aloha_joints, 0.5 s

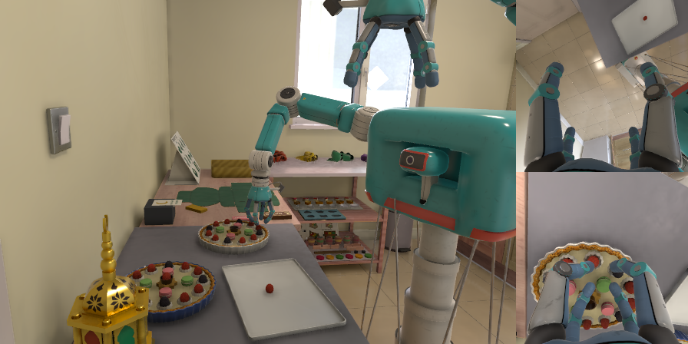R joints 88 88 -121 114 89 -48 -5, 359 -445 834, 0 0 -100, 71 70 0, 34, tips 0 -24 123, 24 0 123, 0 24 123, -24 0 123. L joints 124 43 -88 44 -62 115 -59, 523 219 1297, 0 0 -100, 0 -100 0, 126, tips 0 73 123, 73 0 123, 0 -73 123, -73 0 123. Torso joints 445. Base. Camera 952 605 1272, -47 -85 -21, -88 48 2
[2.170, 0.749, -1.535, 0.770, -1.086, 2.002, -1.035, 1.00, 0.000, 0.073, 0.123, 0.073, 0.000, 0.123, 0.000, -0.073, 0.123, -0.073, 0.000, 0.123, 1.530, 1.531, -2.106, 1.982, 1.548, -0.830, -0.090, 0.27, 0.000, -0.024, 0.123, 0.024, 0.000, 0.123, 0.000, 0.024, 0.123, -0.024, 0.000, 0.123, 0.445, 0.000, 0.000, 0.000]

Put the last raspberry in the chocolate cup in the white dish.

[2.168, 0.751, -1.535, 0.775, -1.086, 1.999, -1.032, 1.00, 0.000, 0.073, 0.123, 0.073, 0.000, 0.123, 0.000, -0.073, 0.123, -0.073, 0.000, 0.123, 1.587, 1.239, -2.023, 1.950, 1.569, -0.895, 0.188, 0.27, 0.000, -0.024, 0.123, 0.024, 0.000, 0.123, 0.000, 0.025, 0.123, -0.024, 0.000, 0.123, 0.446, 0.000, 0.000, 0.000]
